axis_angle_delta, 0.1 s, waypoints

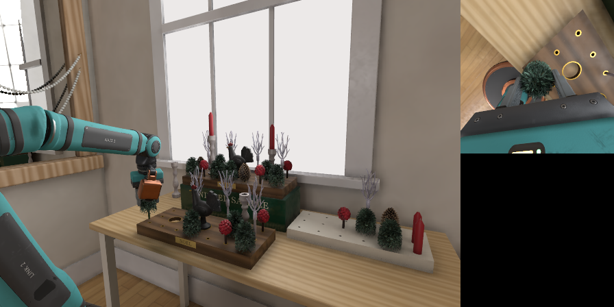R 378 130 130, 7 16 -98, 92 -39 0, 58. Camera -162 -694 445, 78 60 -15, 61 -79 -2

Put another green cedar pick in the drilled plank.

position: 0.0 0.0 -0.7; rotation: -0.35 -0.88 0.33 0.1; gripper: 5.2
